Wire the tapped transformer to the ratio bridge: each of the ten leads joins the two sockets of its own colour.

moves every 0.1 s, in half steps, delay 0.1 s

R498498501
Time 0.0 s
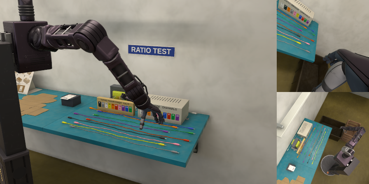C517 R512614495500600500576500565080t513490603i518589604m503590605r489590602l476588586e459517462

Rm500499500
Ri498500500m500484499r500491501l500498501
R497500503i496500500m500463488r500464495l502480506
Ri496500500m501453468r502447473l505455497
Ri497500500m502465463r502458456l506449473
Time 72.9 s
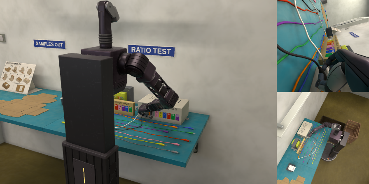C517 R509672660504582557411477539002t515528590i515547592m506538553r491536547l482536543e541610571

Rt500508497i501492496
R501498502t501513494i502488493r500500501l500499501
R501494502t502517491i504484490m500500501
R503494501t502520488i504482487
R501494502t502522486i504480484r500500499l501500499
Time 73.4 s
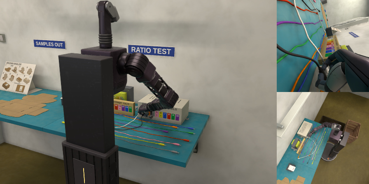C517 R509672660504582557411477539002t515528591i515547592m506538554r491536548l481535544e542610571

Rt503524483i505478481m500500499
R501496504t504526481i506476479
R502498506
R502498508
R503500510
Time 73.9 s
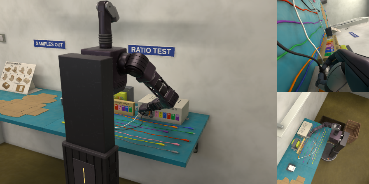C517 R509671661504582557411477538001t515529591i516548592m506538553r491536547l482535543e542610571

R506500511
R506500513
R507500515
R509500514
R509502516t502524482
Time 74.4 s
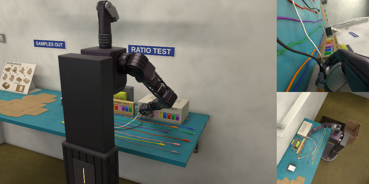C517 R510671662503582557410477538001t516530590i516548592m506538553r491536547l482535542e540610572

R509502516
R510504518
R509504520
R507504523
R509502522
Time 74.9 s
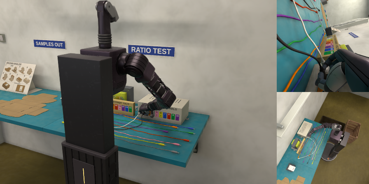C517 R510671663504581558410477537001t517529590i516547592m506538553r491536547l482535542e538611573

hold
R513502521
hold
R510502518
R507502517
R507502515
hold
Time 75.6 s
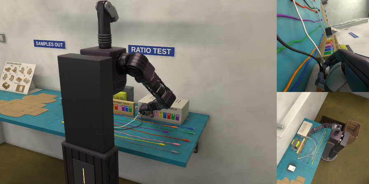C517 R510671663504581558410477537001t517529590i516547592m506538553r491536547l483535542e539611573

hold
Rt501519487i504481485
Rt500507497i501492496
Rt500499500i500501500
Rt500497500i500503500
Rt500495500i500505500
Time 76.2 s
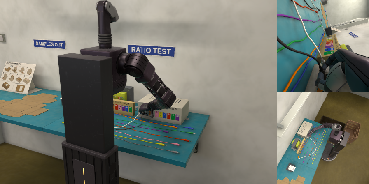C517 R510671663504581558410477538002t517528590i515548592m506538553r491536547l483535542e539611573

Rt498494500i499508499m500499504r500500503l499500503
Rt498496500i499508499m500498506r500499503l499498505
R506504513t498500500i499507500m500498506r500498506l499498509
R504500511i499501500m500500505r500500504
R500488506496500499500i500498500m500501504r501500503l498500507
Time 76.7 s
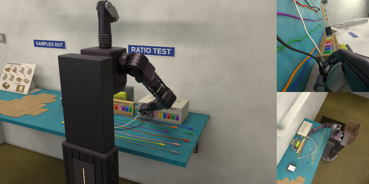C517 R511671663504581559410477538011t515523590i514557591m506536559r492534552l483532546e539611572

R494474500493500498500r501500502l497501506
R495466497489504493500l497502506e553436521
R501468489489508491500r500500501e557418532
R499474484489506491500r500499501e540446514
R505476484489508491500e520490485
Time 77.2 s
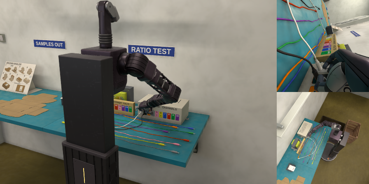C517 R511666662509582556410483541009t515524590i515555591m506537562r493534555l481533553e547602575

R515476482486518488500r499500500l501500499e506522467
R528476483485528486500l501499498e501526464
R534480481483536487500e500524468
R536484480483538487500l500500498e498520475
R535486478484538488500
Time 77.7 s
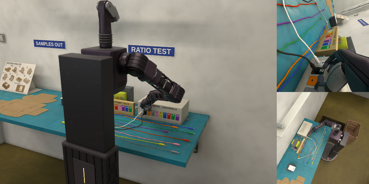C517 R517661657527587541419498559009t515524590i515555591m506537562r492534555l481533552e550604568

R534488476485538492500l501500498
R536490476485538494500
R536492476486538496500
R536494476488538495500
R536496474490540495500
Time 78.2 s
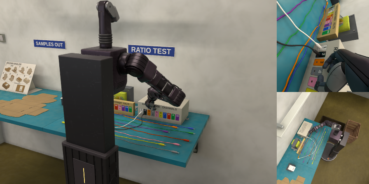C517 R527658651542589518442510581009t515524590i515555591m506537562r492534555l482533550e550606565

R538498473492540496500
R539498472495540497500
R539500472495540497500
R539498472497540499500
R539500472499540498500
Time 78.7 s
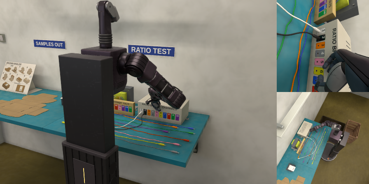C517 R537658644547589498472516595009t515524590i515555591m506537562r492534555l482533550e549608561

R539502472501540497500
R539504472502538499500
R539508472504538499500
R539512472507538496500
R537518471508538493500
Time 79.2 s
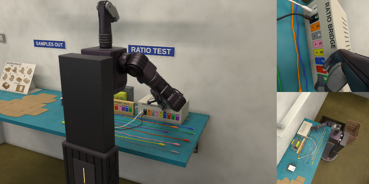C517 R547659637544589485505514599009t515524590i515555591m506537562r492534555l482533550e549611557

R537522471510538491500
R535530472511536488500
R536538474512536486500
R534542474514534485500
R529540478508530487500
